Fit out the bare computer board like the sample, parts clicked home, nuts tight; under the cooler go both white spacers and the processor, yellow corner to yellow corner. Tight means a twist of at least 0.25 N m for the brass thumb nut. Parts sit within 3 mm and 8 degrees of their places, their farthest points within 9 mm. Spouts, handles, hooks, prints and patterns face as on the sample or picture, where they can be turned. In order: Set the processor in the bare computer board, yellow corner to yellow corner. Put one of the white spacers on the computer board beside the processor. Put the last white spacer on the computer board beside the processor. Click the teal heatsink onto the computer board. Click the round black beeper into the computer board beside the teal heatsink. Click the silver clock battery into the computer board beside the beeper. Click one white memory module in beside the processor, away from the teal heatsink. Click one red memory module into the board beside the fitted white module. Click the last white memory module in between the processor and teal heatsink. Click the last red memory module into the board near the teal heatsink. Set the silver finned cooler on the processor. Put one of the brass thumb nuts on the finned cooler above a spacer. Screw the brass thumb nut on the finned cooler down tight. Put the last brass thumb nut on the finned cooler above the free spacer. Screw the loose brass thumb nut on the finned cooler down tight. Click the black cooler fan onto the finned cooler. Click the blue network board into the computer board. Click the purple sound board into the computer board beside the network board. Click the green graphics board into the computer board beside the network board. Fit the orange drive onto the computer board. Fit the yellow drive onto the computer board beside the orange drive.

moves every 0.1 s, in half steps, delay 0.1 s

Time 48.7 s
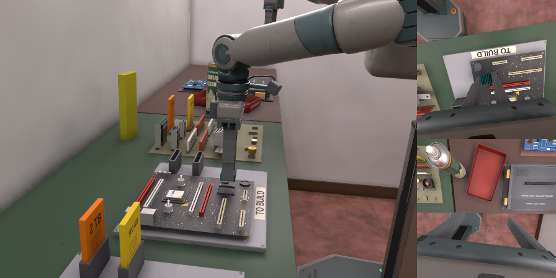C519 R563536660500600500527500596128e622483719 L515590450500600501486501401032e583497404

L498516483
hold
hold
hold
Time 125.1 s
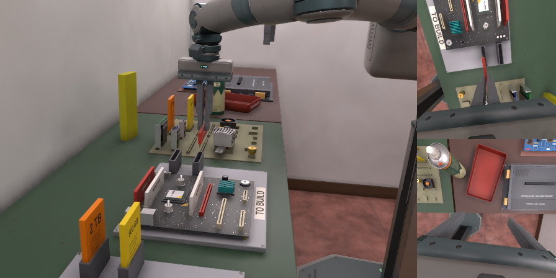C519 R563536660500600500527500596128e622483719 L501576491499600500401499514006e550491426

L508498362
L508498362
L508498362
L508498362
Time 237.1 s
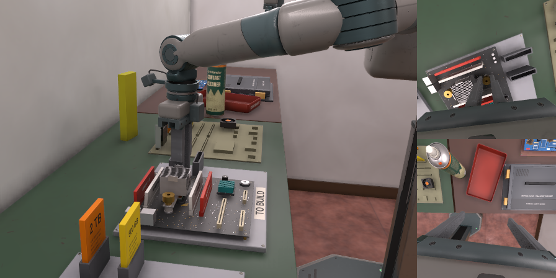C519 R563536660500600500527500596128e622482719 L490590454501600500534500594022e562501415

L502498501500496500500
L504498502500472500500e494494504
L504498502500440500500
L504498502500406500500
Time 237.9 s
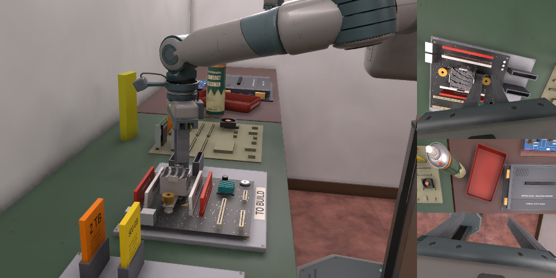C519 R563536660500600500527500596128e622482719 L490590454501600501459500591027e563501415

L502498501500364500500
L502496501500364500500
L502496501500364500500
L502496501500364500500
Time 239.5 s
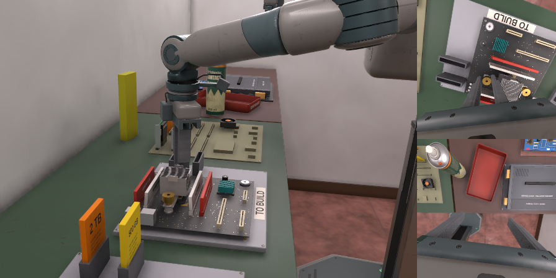C519 R563536660500600500527500596128e622482719 L490590454499600500549500413027e563501415

L502498501500394500500e490498506
L502498501500428500500
L502498501500462500500
hold
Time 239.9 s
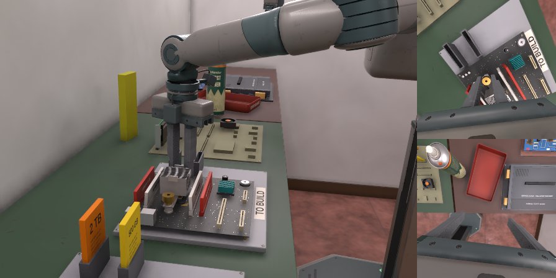C519 R563536660500600500527500596128e622482719 L489590454500600500588500453027e563500415

hold
hold
L502496501500500500473
hold
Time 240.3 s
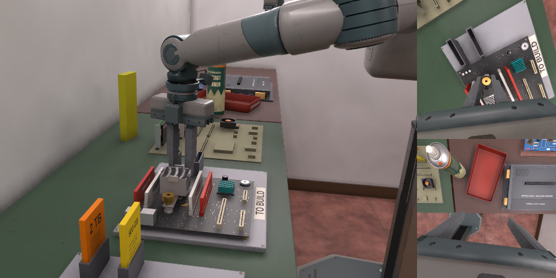C519 R563536660500600500527500596128e622482719 L490590454500600500590500456027e563500415

hold
hold
L504498502500504500500
L504498502500528500500
L504498502500558500500
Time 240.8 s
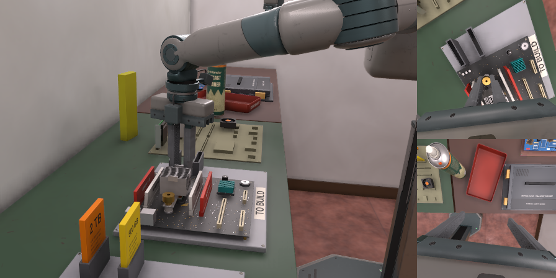C519 R563536660500600500527500596128e622482719 L490590454500600500588500452022e563500415

L504496502500592500500
L504496502500614500500
L504496502500626500500
L504498502500630500500e494496504
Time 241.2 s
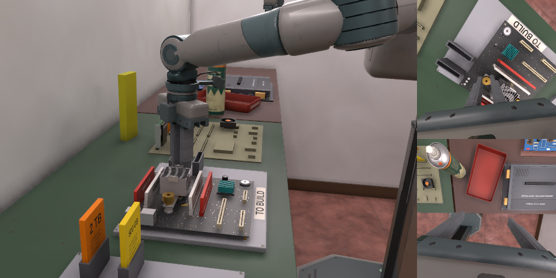C519 R563536660500600500527500596128e622482719 L489590454500600500553500415022e563501415

L504498502500632500500
L504498502500632500500
L504498502500632500500
L504496502500632500500
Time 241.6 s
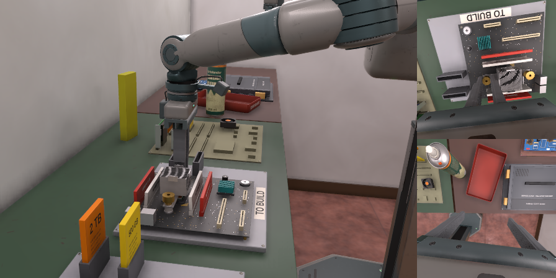C519 R563536660500600500527500596128e622482719 L489590454500600500468500405022e563500415

L504496502500632500500
L504496502500632500500e494494504
L504498500500632500500
L503498499500632500500
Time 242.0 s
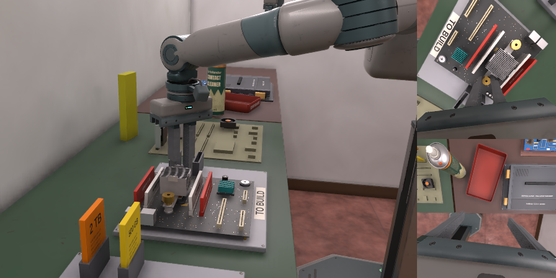C519 R563536660500600500527500596128e622482719 L490590454500600500415500447022e563501415

L503498499500632500500
L503498499500630500500
L502498501500620500500
L502496501500604500500
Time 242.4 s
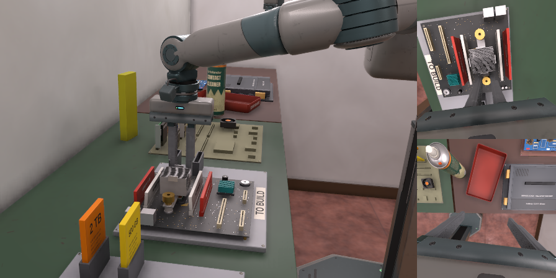C519 R563536660500600500527500596128e622482719 L490590454500600500405500530022e563500415

L502496501500570500500
hold
hold
L503496499500504500500
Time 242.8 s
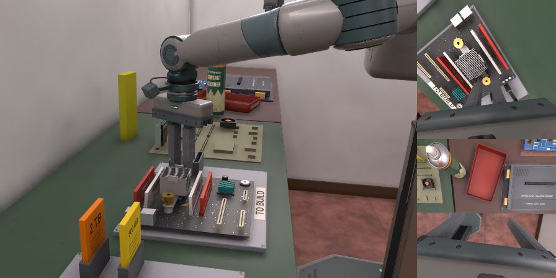C519 R563536660500600500527500596128e622482719 L490590454500600500418500557022e563501415

hold
hold
hold
L502496501500520500500
L502496501500542500500
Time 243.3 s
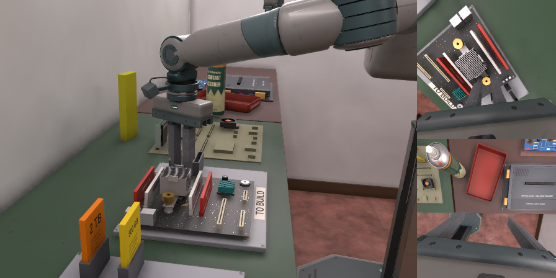C519 R563536660500600500527500596128e622482719 L490590454500600500418500558022e563501415

L502496501500564500500e490494506
L502496501500576500500
L502496501500576500500
L502496501500568500500
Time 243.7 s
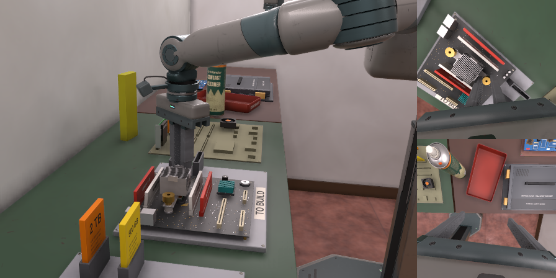C519 R563536660500600500527500596128e622482719 L490590454501600500445500583022e562500416

L502496501500546500500
hold
hold
hold
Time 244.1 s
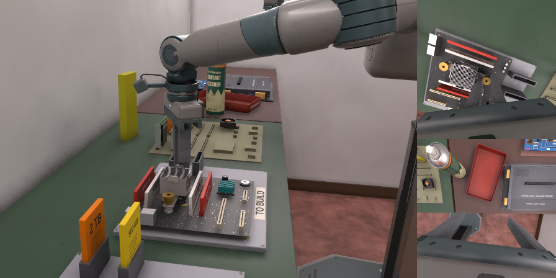C519 R563536660500600500527500596128e622482719 L490590454501600500467500594022e562500416

hold
L502496501500516500500
L502496501500530500500
L502496501500540500500
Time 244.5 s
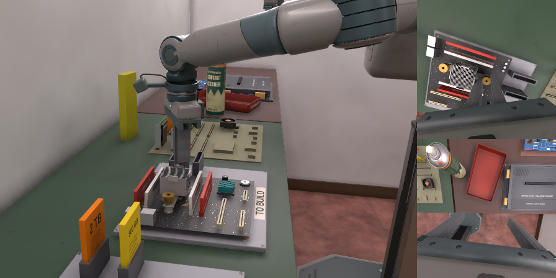C519 R563536660500600500527500596128e622482719 L490590454501600500471500596022e562500416

L502496501500540500500
L502496501500530500500
hold
hold
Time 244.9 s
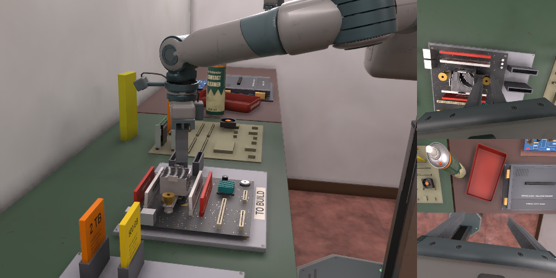C519 R563536660500600500527500596128e622482719 L490590454501600500490500600022e562500416

hold
hold
L502496501500502500510
L502496501499502502506
hold
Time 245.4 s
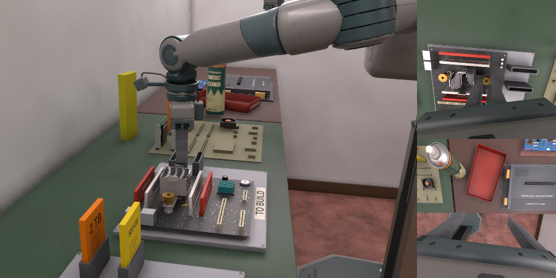C519 R563536660500600500527500596128e622482719 L490590454501600500492500600032e562500416

L504498500500500500500
L503498499500484500500
L503498499500454500500
L502498501500420500500
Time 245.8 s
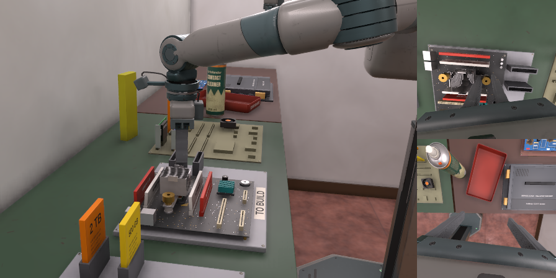C519 R563536660500600500527500596128e622482719 L490590454501600500487500599028e562500416

L504498502500392500500
L504498502500378500500e494496504
L502498501500370500500
L502498501500376500500
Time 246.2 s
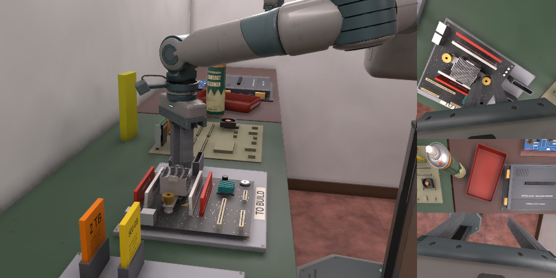C519 R563536660500600500527500596128e622482719 L490590454501600500432500573028e562500416

L502498501500388500500
L502498501500416500500
L502496501500450500500
hold
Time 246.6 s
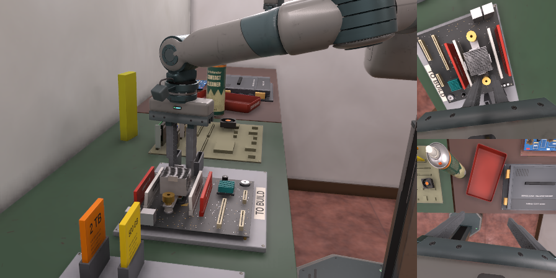C519 R563536660500600500527500596128e622482719 L490590454501600501402500520028e562500416

hold
hold
hold
L503498499499500502472
hold
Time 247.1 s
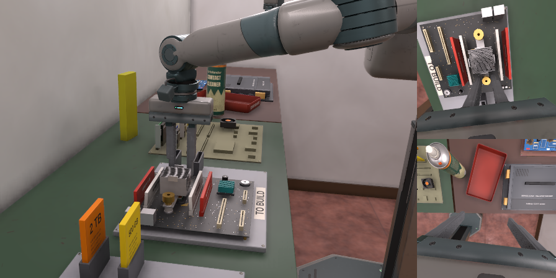C519 R563536660500600500527500596128e622482719 L490590454501600501401501515028e562500415

hold
hold
L502498501500514500500
L502498501500540500500
L502498501500564500500
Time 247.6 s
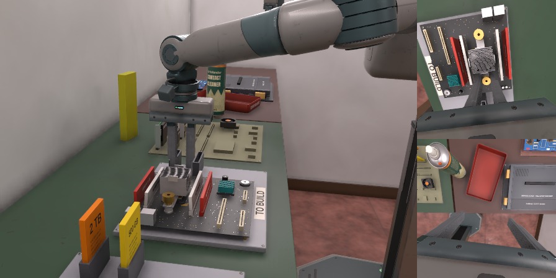C519 R563536660500600500527500596128e622482719 L490590454500600500402500518023e562501415

L502498501500578500500
L502498501500568500500
L503498499500544500500
hold
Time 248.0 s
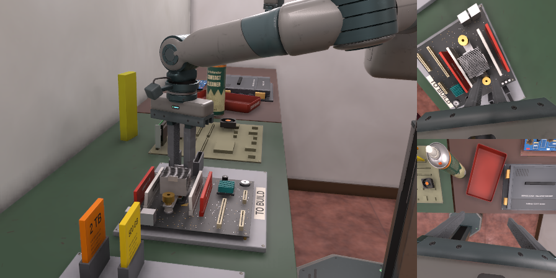C519 R563536660500600500527500596128e622482719 L490590454501600500416500554023e562501415

hold
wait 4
L504500500
hold
hold
